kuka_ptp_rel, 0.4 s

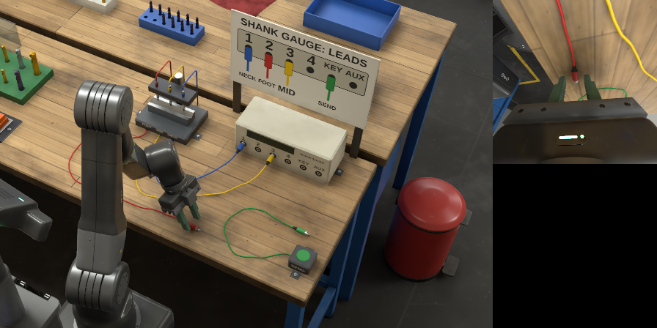R joints -15 31 119 -29 41 135, 399 -41 31, -4 -35 -94, 100 -10 0, 35. Torso joints 449. Base. Camera -574 -675 1629, 58 28 -76, 47 -88 3

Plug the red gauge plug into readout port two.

PTP_REL {A1 0.26, A2 2.12, A3 0.66, A4 -1.84, A5 -2.46, A6 2.08}
